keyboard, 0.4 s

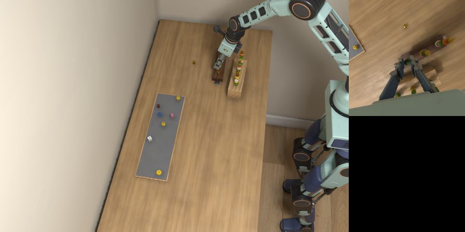R 155 1380 1225, -24 96 12, 44 0 90, 20. Base. Camera 1468, -3 83 56, 100 3 0

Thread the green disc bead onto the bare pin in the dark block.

> f32 x1
